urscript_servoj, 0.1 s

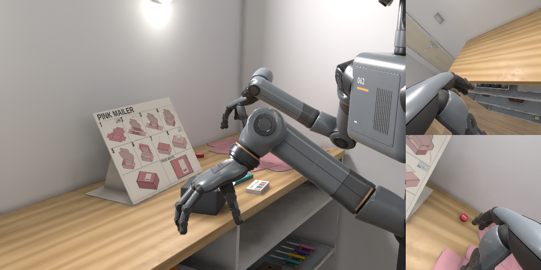R joints -22 35 47 114 27 -85 28, 288 -688 998, -1 -1 -100, 54 -84 1, 96, tips 17 -12 122, 29 105 124, 6 106 125, -13 40 67. L joints 23 32 -17 114 22 -89 32, 597 224 1007, 0 0 -100, -100 0 0, 96, tips 17 13 122, 29 -106 123, 6 -107 125, -18 -107 121. Torso joints 703. Base. Camera 825 1184 1406, -21 -95 -22, -98 21 2
servoj([-0.3773, 0.6149, 0.8204, 1.9953, 0.4662, -1.4868, 0.4800]) # right
rq_move(0) # right
set_thumb([0.017, -0.012, 0.122]) # right
set_index([0.029, 0.105, 0.124]) # right
set_middle([0.006, 0.106, 0.125]) # right
set_ring([-0.013, 0.040, 0.067]) # right
servoj([0.3956, 0.5624, -0.2944, 1.9884, 0.3827, -1.5607, 0.5605]) # left
rq_move(0) # left
set_thumb([0.017, 0.013, 0.122]) # left
set_index([0.029, -0.106, 0.123]) # left
set_middle([0.006, -0.107, 0.125]) # left
set_ring([-0.018, -0.107, 0.121]) # left
set_torso([0.703])
set_base([0.000, 0.000, 0.0000])

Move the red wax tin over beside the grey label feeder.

servoj([-0.2775, 0.7070, 0.7622, 1.7846, 0.4543, -1.4077, 0.4700]) # right
rq_move(45) # right
set_thumb([0.017, 0.000, 0.124]) # right
set_index([0.028, 0.094, 0.125]) # right
set_middle([0.006, 0.094, 0.125]) # right
servoj([0.3970, 0.5619, -0.2957, 1.9862, 0.3821, -1.5602, 0.5608]) # left
set_index([0.029, -0.106, 0.124]) # left
set_base([0.000, 0.000, 0.0001])
